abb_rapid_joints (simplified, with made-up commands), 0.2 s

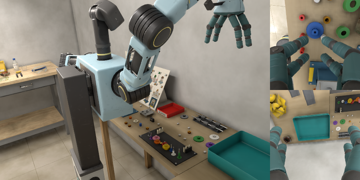R joints 10 143 10 78 -37 115 91, 327 -409 591, 0 0 -100, 0 100 0, 112, tips 19 -66 131, 19 66 131, -19 66 131, -19 -66 131. L joints 92 118 -117 103 -97 65 -3, 227 579 71, 0 0 -100, 98 18 0, 21, tips 18 19 131, 19 -19 131, -19 -19 131, -19 19 131. Torso joints 799. Base. Camera -249 -930 727, 39 85 -36, 89 -45 -8
T_ROB_R: MoveAbsJ [9.6,143.4,9.8,77.8,-37.4,115.2,90.5], v10, fine, tool0;
T_ROB_R: g_MoveTo 111.7;
T_ROB_R: Set_thumb [18.6,-65.8,131.2];
T_ROB_R: Set_index [18.6,65.7,131.2];
T_ROB_R: Set_middle [-18.6,65.7,131.2];
T_ROB_R: Set_ring [-18.6,-65.7,131.2];
T_ROB_L: MoveAbsJ [91.5,117.9,-116.9,103.3,-96.9,65.5,-2.8], v10, fine, tool0;
T_ROB_L: g_MoveTo 21.5;
T_ROB_L: Set_thumb [18.2,18.9,130.8];
T_ROB_L: Set_index [18.6,-18.8,130.6];
T_ROB_L: Set_middle [-18.6,-19.0,131.0];
T_ROB_L: Set_ring [-18.6,18.9,130.9];
Set_torso [799.1];
Set_base [0.0,0.0,0.0];

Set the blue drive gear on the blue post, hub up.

T_ROB_R: MoveAbsJ [9.6,143.4,9.8,77.9,-37.4,115.1,90.5], v10, fine, tool0;
T_ROB_L: MoveAbsJ [91.1,115.2,-121.6,100.8,-96.9,59.9,-2.2], v150, fine, tool0;
T_ROB_L: g_MoveTo 21.0;
T_ROB_L: Set_middle [-18.6,-18.5,130.9];
T_ROB_L: Set_ring [-18.6,18.5,130.8];
Set_base [0.0,0.1,0.0];
